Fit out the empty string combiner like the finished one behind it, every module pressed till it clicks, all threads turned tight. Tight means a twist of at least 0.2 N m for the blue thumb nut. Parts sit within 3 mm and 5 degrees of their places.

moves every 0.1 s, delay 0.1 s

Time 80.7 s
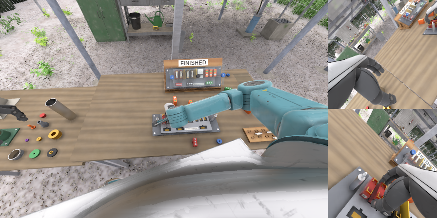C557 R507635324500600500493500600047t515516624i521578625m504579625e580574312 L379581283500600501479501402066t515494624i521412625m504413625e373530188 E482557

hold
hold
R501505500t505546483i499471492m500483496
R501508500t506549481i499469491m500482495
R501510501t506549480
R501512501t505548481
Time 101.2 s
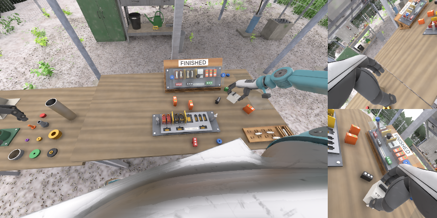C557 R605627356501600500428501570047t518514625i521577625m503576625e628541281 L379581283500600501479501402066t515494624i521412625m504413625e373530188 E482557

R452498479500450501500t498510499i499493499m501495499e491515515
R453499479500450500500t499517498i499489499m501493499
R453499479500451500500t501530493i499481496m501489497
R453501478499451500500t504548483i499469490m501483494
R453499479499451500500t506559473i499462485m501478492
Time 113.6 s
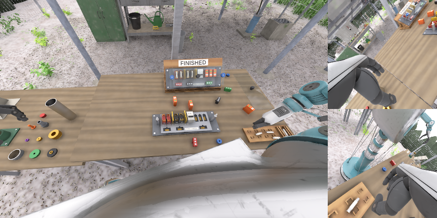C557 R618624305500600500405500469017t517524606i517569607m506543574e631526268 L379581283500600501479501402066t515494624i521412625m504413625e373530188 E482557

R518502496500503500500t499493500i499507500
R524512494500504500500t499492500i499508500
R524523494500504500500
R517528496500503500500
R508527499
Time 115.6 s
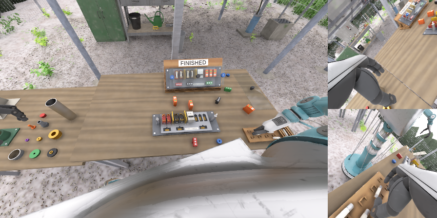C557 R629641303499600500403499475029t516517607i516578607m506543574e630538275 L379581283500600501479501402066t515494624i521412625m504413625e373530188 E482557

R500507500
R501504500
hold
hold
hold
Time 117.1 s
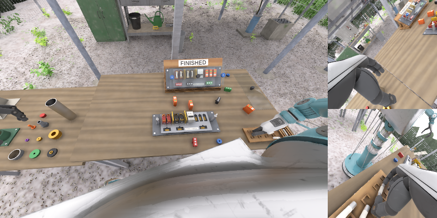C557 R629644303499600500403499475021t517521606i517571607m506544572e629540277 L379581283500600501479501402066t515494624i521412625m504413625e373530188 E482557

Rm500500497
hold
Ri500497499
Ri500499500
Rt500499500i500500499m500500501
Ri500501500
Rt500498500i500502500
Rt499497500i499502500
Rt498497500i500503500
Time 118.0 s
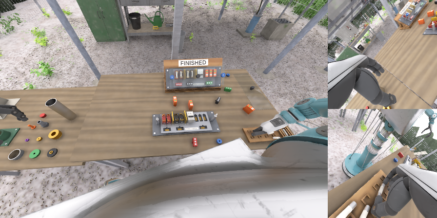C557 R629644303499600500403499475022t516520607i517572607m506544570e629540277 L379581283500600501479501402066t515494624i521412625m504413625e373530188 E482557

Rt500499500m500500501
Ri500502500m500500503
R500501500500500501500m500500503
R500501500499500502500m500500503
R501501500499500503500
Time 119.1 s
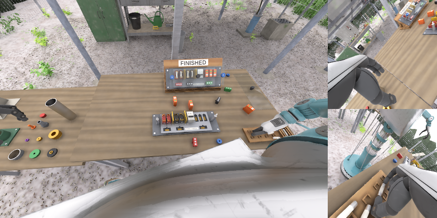C557 R629644303496600499403496475022t516520607i517573608m506543574e629542278 L379581283500600501479501402066t515494624i521412625m504413625e373530188 E482557

Rt500498500i500499500
Rt500500499i500498499m500500499
Rt500502499i500496499m500500497
hold
Rt501505499i501496499m500500497
Ri501495499m500500497
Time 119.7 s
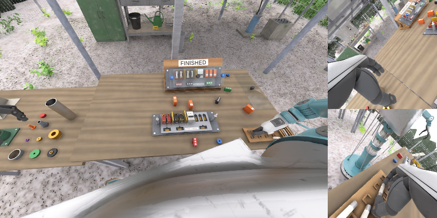C557 R629644303496600499403496475021t516521606i517570608m506543571e629542278 L379581283500600501479501402066t515494624i521412625m504413625e373530188 E482557

Rm500500497
Rm500500497
R500497500m500500497
R500491500
R497480500500499500500m501500497
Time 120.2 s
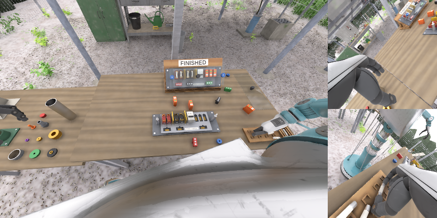C557 R629643303496600499403496475020t517522607i517570608m506544566e629542277 L379581283500600501479501402066t515494624i521412625m504413625e373530188 E482557

R494466501500497500500
R481459505500492500500
R463460509500485500500m500501499
R448469512500480500500
R440481514499477500500
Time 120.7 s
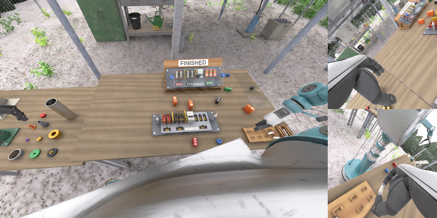C557 R618625305497600499409497460020t517522607i517570608m507544563e631530271 L379581283500600501479501402066t515494624i521412625m504413625e373530188 E482557

R436492514499476500500
R434498515500475501500
R434500515500475501500
R434500515500475501500
R434500514500476501500
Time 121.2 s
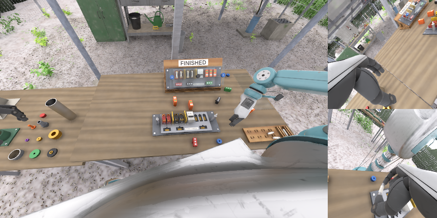C557 R583622313498600497435497424020t517522607i517570608m507545563e628539280 L379581283500600501479501402066t515494624i521412625m504413625e373530188 E482557

R434500514500476500500e466539544
R434500515500475500500e456536547
R434501515500475500500e447532547
R434504514500476500500e440528543
R435508514500476500500e433523539
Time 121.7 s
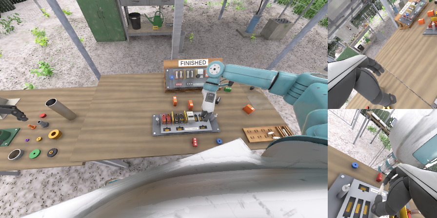C557 R549622320499600496476496403020t517522607i517570608m507545563e608559303 L379581283500600501479501402066t515494624i521412625m504413625e373530188 E482557

R443515512500478501500
R457523508500483500500
R474525505500490500500
R488520502501495501500
R497512500
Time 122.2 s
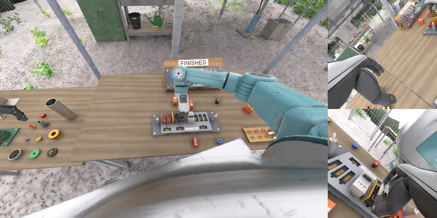C557 R526632325501600496506496400020t517522607i517570608m507545563e579569316 L379581283500600501479501402066t515494624i521412625m504413625e373530188 E482557

R500505500
hold
hold
hold
R500500499
R500500497500501500500
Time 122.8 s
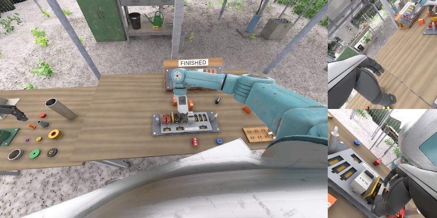C557 R526634325500600497507497400020t517522607i517570608m507545563e577570316 L379581283500600501479501402066t515494624i521412625m504413625e373530188 E482557

R500502497
R500504499
R500506500
R499506500
R500505500
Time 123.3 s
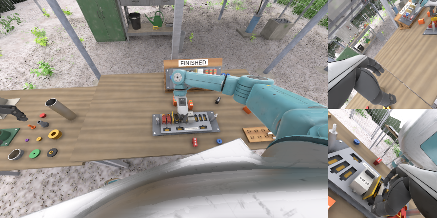C557 R526636324500600497506497400020t517522607i517570608m507545563e577571315 L379581283500600501479501402066t515494624i521412625m504413625e373530188 E482557

R500504500
R500500500
hold
hold
hold
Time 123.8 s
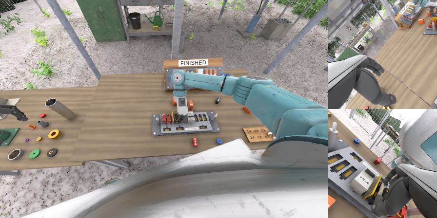C557 R525636325500600497506497400020t517522607i517571608m507545563e577571315 L379581283500600501479501402066t515494624i521412625m504413625e373530188 E482557

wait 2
Rt499503499
R500501500t500501500i500498500
Rt500499500i500501500
hold
Rt500498500i500502500
Rt500497500i500502500
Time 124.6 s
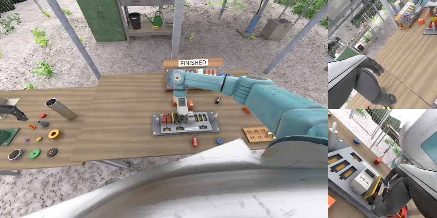C557 R525636325500600497506497400022t517521606i517572608m507545563e577571315 L379581283500600501479501402066t515494624i521412625m504413625e373530188 E482557

R500497500t499496501i499503500
R500493500t499495501
R500490500t500498500m500499503
R500489500m500500506
R500493500t500501500m500499507
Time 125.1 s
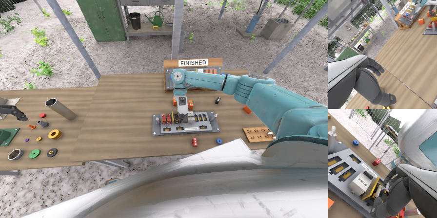C557 R525633324500600497506497400028t517517607i516575608m507544565e578570316 L379581283500600501479501402066t515494624i521412625m504413625e373530188 E482557

Rm499500506
Rm499500505
hold
R501498500t500499500i500502500m500500502
R505487499500504500500
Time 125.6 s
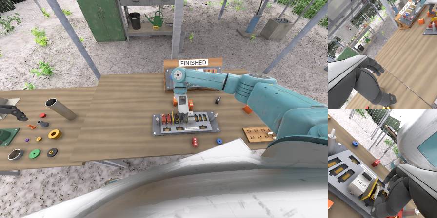C557 R525632324500600497506497400027t516518607i516575608m506544573e578570316 L379581283500600501479501402066t515494624i521412625m504413625e373530188 E482557

R513476498500510500500
R531473496500521500500
R549476493500531500500
R561484491499538500500
R565492490499541500500
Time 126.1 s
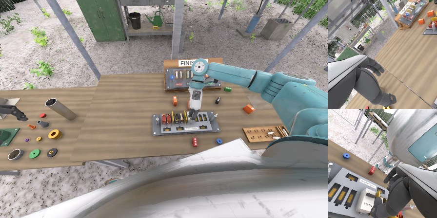C557 R541621322499600497471497404028t516517607i516577608m506544574e597564310 L379581283500600501479501402066t515494624i521412625m504413625e373530188 E482557

R565497490499541500500
R565499490500541500500
R565500491500541500500
R566500491500541500500
R566499491500541500500e516449457
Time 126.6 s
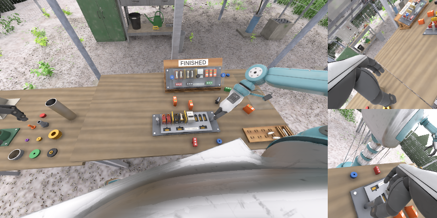C557 R575620317497600498413496451028t516517607i516577608m506544574e627542283 L379581283500600501479501402066t515494624i521412625m504413625e373530188 E482557

R566499491500542499500
R565500491500542500500
R566500490500541499500e503479466
R566499491500541499500e504493461
R564499491500541500500e504504455
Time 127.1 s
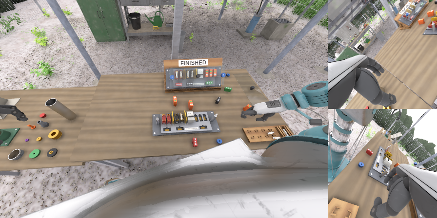C557 R610619312497600500403497525028t516517607i516577608m506544574e632522263 L379581283500600501479501402066t515494624i521412625m504413625e373530188 E482557

R564500490500541500500e503512455
R564502489500541500500e501517458
R564503489500541500500e499520463
R563506490500541499500e498524469
R560516491500539499500e497529477
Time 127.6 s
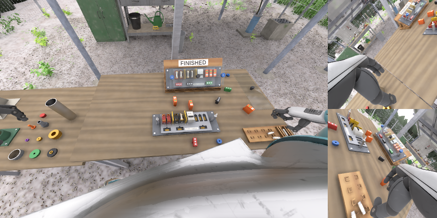C557 R645620307498600502448497585028t516517607i516577608m506544574e633528241 L379581283500600501479501402066t515494624i521412625m504413625e373530188 E482557

R554526492500535499500e498536488
R540533495500526499500e498537495
R524535498500517499500e496537501
R511529500500509499500e496529502
R504520500500504499500e495521499
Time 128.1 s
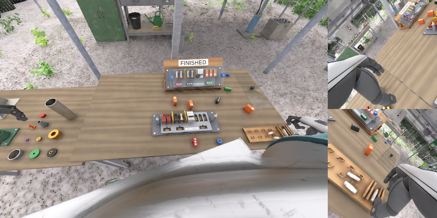C557 R666635304499600503495497600028t516517607i516577608m506544574e631546235 L379580283500600501479501402066t515494624i521412625m504413625e373530188 E482557

R501509500e498510500
hold
hold
hold
R501505501500498500500
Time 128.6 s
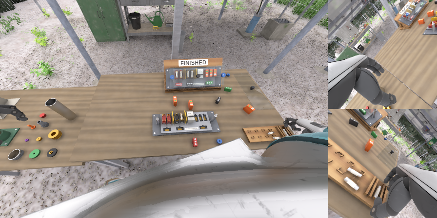C557 R666638304500600503497497600028t516517607i516577608m506544574e630552235 L379580283500600501479501402066t515494624i521412625m504413625e373530188 E482557

R501509502501497500500
R501511502e496516503
R500511501e496515502
R500508500e497511501
R500504500e498507500
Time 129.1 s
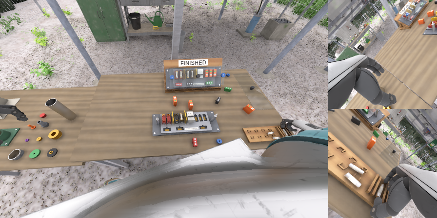C557 R667643305500600504494496600028t516517607i516577608m506544574e629558236 L379581283500600501479501402066t515494624i521412625m504413625e373530188 E482557

R500501500
hold
hold
Rt500506500i500495500
hold
Ri500495500
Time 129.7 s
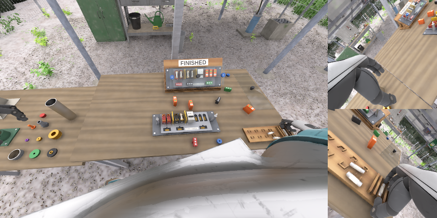C557 R667644305500600504494496600027t516518607i516576608m506544574e629560236 L379581283500600501479501402066t515494624i521412625m504413625e373530188 E482557

Ri500496500
Rt500498499i500499499
Rt500500499i501497498m500500499
Rt500502499i501496498m500500497
Ri500497499
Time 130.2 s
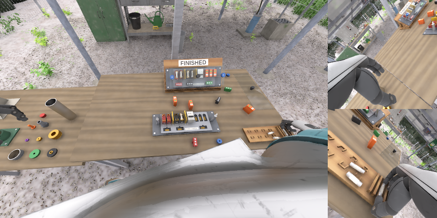C557 R667644305500600504494496600022t516520606i517571607m506544574e629560236 L379581283500600501479501402066t515494624i521412625m504413625e373530188 E482557

R500497500t500504499i500496500m500500497
R500492500t501504499m500500497
R499480500500498500500i501495499m500500497
R496466501500495500500m500500497
R487456502500489500500t500504499m500500497
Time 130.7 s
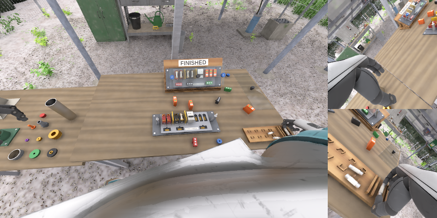C557 R667640305500600504493496600020t517522606i517571608m506544569e629557235 L379581283500600501479501402066t515494624i521412625m504413625e373530188 E482557

R474452503500482500500
R459458505500474500500m500500497
R447471507500467500500
R440484509500463500500e502490504
R437493509500461501500m500501498
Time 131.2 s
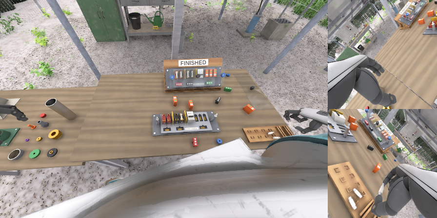C557 R650619307499600503457497590020t517522607i517570608m506544564e630544229 L379581283500600501479501402066t515494624i521412625m504413625e373530188 E482557

R435498510500461501500
R435500510499460501500
R435500509499460500500
R435501509500461501500
R436501509500461501500
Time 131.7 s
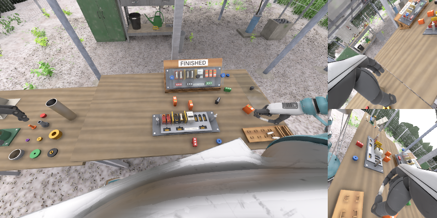C557 R616617312498600501408498539020t517522607i517570608m506545563e633542240 L379581283500600501479501402066t515494624i521412625m504413625e373530188 E482557

R436500509500461501500
R435499509500461500500
R435499510500461500500
R436500509499461500500
R436500509499461501500
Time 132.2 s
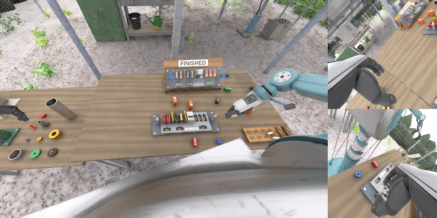C557 R582618316498600500405498468020t517522607i517571608m506545563e631540270 L379581283500600501479501402066t515494624i521412625m504413625e373530188 E482557

R435500509500461501500
R435500509500461500500
R435501509500462500500e439498566
R435502509500462500500e429500559
R437508509500462500500e421506549
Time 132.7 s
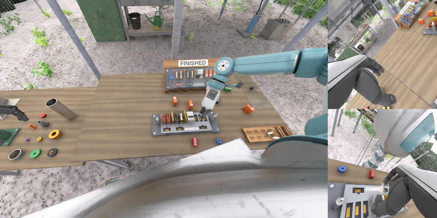C557 R548618321499600497450497414020t517522607i517571608m506545563e607538309 L379581283500600501479501402066t515494624i521412625m504413625e373530188 E482557

R438517508500463501500e415513538
R449526506500469501500
R467533503500479500500
R483531502501488500500
R494523501501495501500
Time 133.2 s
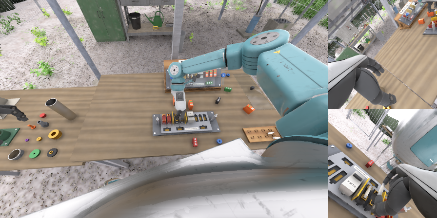C557 R521628324501600496506496400020t517522607i517570608m506545563e569545325 L379581283500600501479501402066t515494624i521412625m504413625e373530188 E482557

R499512500501498501500
R500505500
hold
hold
hold
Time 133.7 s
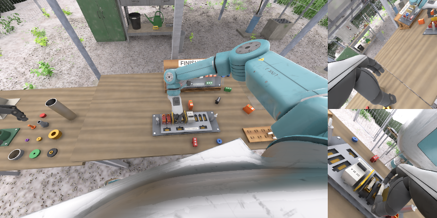C557 R519634324500600497511497401020t517522607i517570608m506545563e565550325 L379581283500600501479501402066t515494624i521412625m504413625e373530188 E482557

R500500500500502500500
R500500499500504500500
R500502499
R500504499500502500500
R500506500
R500506500
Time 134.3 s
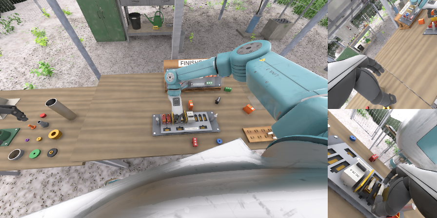C557 R519635324500600497507497400020t517522607i517570608m506545563e566550325 L379581283500600501479501402066t515494624i521412625m504413625e373530188 E482557

R500505500
R500500500
hold
hold
hold
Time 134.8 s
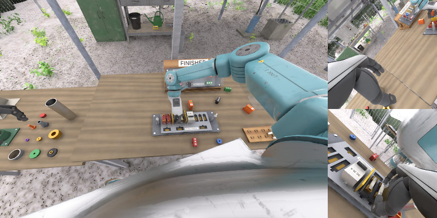C557 R519636324500600497507497400020t517522606i517571608m506545563e566551325 L379581283500600501479501402066t515494624i521412625m504413625e373530188 E482557

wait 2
Rt500503499i500496499
R500501500t500501500i500498500
Rt500499500i500501500
hold
Rt500498500i500502500
Rt500497500i500502500
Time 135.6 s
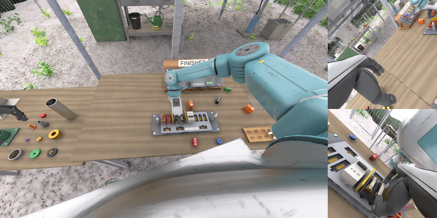C557 R519636324500600497507497400022t517522606i517572608m506545563e566551325 L379581283500600501479501402066t515494624i521412625m504413625e373530188 E482557

R500497500t499496501i500503500
R500494500t499496501
R500491500m500499503
R500491500t500500499m500499507
Rm500498507
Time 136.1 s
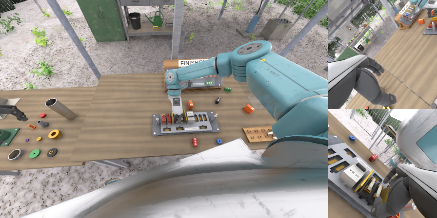C557 R519634324500600497507497400028t516517607i517575608m506544563e566550325 L379581283500600501479501402066t515494624i521412625m504413625e373530188 E482557

R500498500t500501500i499500500m500500506
Rm500500505
R500500500
R501499501500501500500t500498500i500502499
R508491503500508500500m500500501
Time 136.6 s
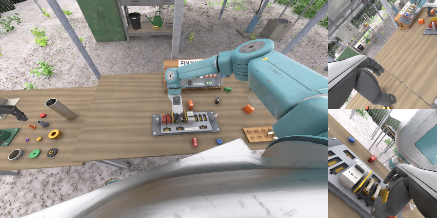C557 R519633324500600497507497400026t516518607i516576608m506543573e567549325 L379581283500600501479501402066t515494624i521412625m504413625e373530188 E482557

R519483508500517500500t500499500i500501500
R536483515500531500500e551486490
R549487520499543500500e565487480
R556492522499548500500e568491471
R557497523500549500500e562495466
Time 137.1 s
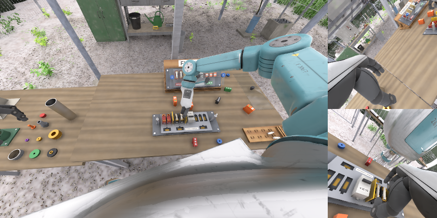C557 R532626330499600497465497406028t516517607i516577608m506543574e587544321 L379581283500600501479501402066t515494624i521412625m504413625e373530188 E482557

R556499523500550500500e555496462
R556500523500550500500e547496461
R557500523500549500500
R557501523500549499500
R556500523500549499500
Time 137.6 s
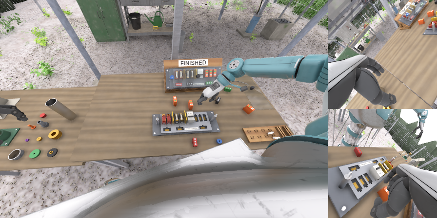C557 R562625342497600498404496471028t516517607i516577608m506543574e615542301 L379581283500600501479501402066t515494624i521412625m504413625e373530188 E482557

R556500523500549500500
R556500523501549500500
R557501522501549499500
R557501520500549499500
R556501515500548499500
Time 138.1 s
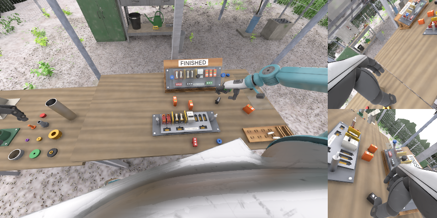C557 R592626355497600501418497558028t516517607i516577608m506543574e626540284 L379581283500600501479501402066t515494624i521412625m504413625e373530188 E482557

R547500506500541499500
R537500497501532499500
R532500493501528500500
R528500490500527500500e505497483
R523500486500525500500e506500480 Le499502500
